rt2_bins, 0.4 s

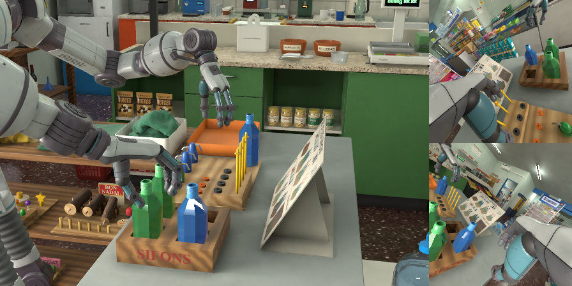R 481 -446 255, 30 11 -95, 89 32 32, 49, tips 22 23 153, 30 93 154, 6 93 154. L 648 135 260, 0 -1 -100, -50 87 -1, 86, tips 21 -5 153, 34 -111 155, 9 -111 154. Camera 538 -1571 743, 6 95 -32, 100 -6 1

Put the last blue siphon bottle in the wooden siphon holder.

0 128 128 128 128 128 128 149 128 128 128 128 128 128 128 128 128 168 193 131 128 128 128 70 128 128 128 128 128 128 128 128 128
